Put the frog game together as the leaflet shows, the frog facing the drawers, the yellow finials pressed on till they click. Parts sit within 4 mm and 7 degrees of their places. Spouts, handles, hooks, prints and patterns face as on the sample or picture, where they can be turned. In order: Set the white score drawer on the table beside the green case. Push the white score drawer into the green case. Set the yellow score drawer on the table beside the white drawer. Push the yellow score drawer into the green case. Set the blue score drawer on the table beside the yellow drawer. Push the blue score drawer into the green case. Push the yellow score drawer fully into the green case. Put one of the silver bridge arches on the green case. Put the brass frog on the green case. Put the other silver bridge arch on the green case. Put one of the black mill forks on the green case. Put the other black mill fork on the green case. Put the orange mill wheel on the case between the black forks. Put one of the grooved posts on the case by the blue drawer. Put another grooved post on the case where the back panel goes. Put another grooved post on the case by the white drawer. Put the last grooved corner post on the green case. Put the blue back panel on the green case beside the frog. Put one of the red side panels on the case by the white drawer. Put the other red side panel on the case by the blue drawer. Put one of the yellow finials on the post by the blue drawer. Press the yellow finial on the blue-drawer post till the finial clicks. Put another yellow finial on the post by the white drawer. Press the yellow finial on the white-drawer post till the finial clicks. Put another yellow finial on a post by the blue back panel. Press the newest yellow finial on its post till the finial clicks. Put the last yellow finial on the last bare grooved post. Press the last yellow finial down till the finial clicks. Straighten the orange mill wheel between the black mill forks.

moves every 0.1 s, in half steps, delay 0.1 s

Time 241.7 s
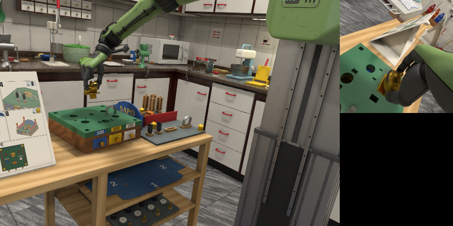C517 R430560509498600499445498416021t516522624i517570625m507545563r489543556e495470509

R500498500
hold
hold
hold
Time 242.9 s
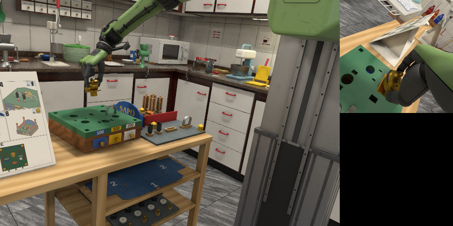C517 R430558509498600499445498416021t516522624i517570625m507545563r489543556e495468509

hold
R499514498505504503500
R499530498511508506500
R498536501512512508500
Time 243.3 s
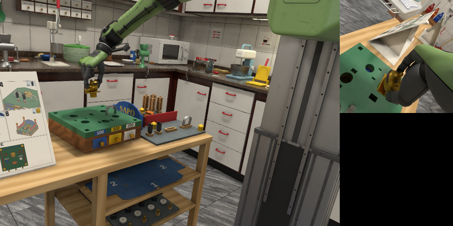C517 R430560509496600502444499417021t516522624i517570625m507545563r489543556e495468509

R497538503514514509500
R500540500513510512500
R505540496513506515500
R507538496510504515500
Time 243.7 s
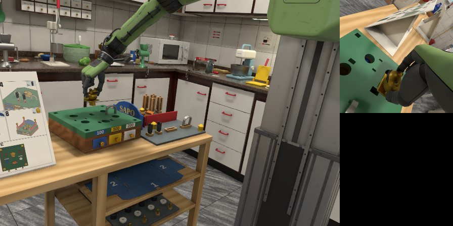C517 R430569510489599512437502422021t516522624i517570625m507545563r489543556e498470510

R507534496507502515500
R506528498503500513500
R503520497502500509500
R502510499501500504500
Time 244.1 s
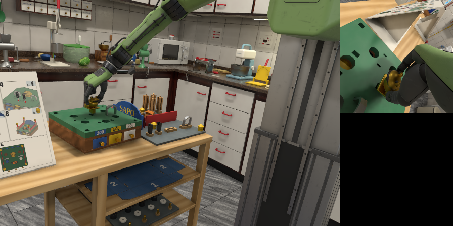C517 R431576509479596517436500423021t516522624i517570625m507545563r489543556e503476512

hold
hold
hold
R499502498501500502500
R500506497
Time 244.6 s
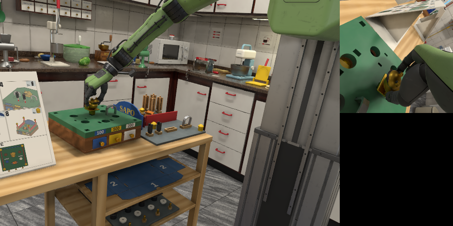C517 R431577509478596517436499423021t516522624i517570625m507545563r489543556e504478513

R502506499500500503500
R503504500
R503504500500500503500
R503504497
